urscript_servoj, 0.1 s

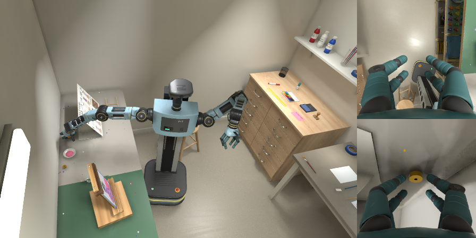R joints 33 93 -117 40 132 -40 -7, -6 -844 26, -39 -33 -86, 64 -77 1, 39, tips 18 -28 131, 19 28 131, -19 28 131, -19 -28 132. L joints 32 131 4 119 -46 87 -50, 339 335 446, 31 0 -95, 26 -96 9, 36, tips 19 26 131, 19 -26 131, -19 -26 131, -19 26 131. Torso joints 687. Base. Camera 1288 -128 1589, -71 9 -70, 1 99 12
servoj([0.5812, 1.6167, -2.0342, 0.6954, 2.2958, -0.7012, -0.1270]) # right
rq_move(165) # right
set_thumb([0.018, -0.028, 0.131]) # right
set_index([0.019, 0.028, 0.131]) # right
set_middle([-0.019, 0.028, 0.131]) # right
set_ring([-0.019, -0.028, 0.132]) # right
servoj([0.5591, 2.2847, 0.0664, 2.0768, -0.7955, 1.5153, -0.8808]) # left
rq_move(174) # left
set_thumb([0.019, 0.026, 0.131]) # left
set_index([0.019, -0.026, 0.131]) # left
set_middle([-0.019, -0.026, 0.131]) # left
set_ring([-0.019, 0.026, 0.131]) # left
set_torso([0.687])
set_base([0.000, 0.000, 0.0000])

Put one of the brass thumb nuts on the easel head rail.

rq_move(194) # right
set_thumb([0.018, -0.019, 0.131]) # right
set_index([0.019, 0.019, 0.131]) # right
set_middle([-0.019, 0.019, 0.131]) # right
set_ring([-0.019, -0.018, 0.132]) # right
rq_move(172) # left
set_index([0.019, -0.027, 0.131]) # left
set_middle([-0.019, -0.026, 0.132]) # left
set_base([0.000, 0.000, 0.0001])
